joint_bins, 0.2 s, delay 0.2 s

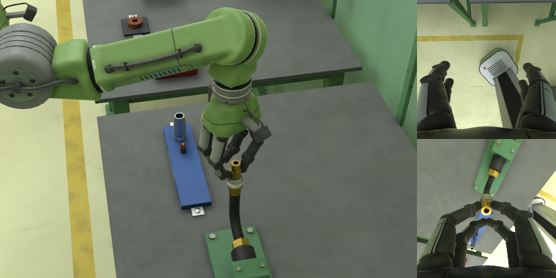R joints 45 26 47 31 133 130 -80, 471 -586 191, 0 1 -100, -98 22 1, 13, tips 18 -14 146, 18 15 146, -18 5 146, -18 -6 146. L joints -42 -23 82 51 127 140 -142, 382 -74 186, 1 -2 -100, -64 -77 1, 126, tips 18 74 147, 18 -74 147, -18 -74 147, -18 74 147. Torso joints 790. Base. Camera -166 -1101 979, 56 49 -67, 66 -75 0

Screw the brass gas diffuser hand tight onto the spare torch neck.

129 141 107 138 127 130 215 0 128 128 128 128 128 128 128 128 128 128 128 128 128 128 128 128 128 128 128 255 128 128 128 128 128 128 128 128 128 128 128 128 128 128 128 128
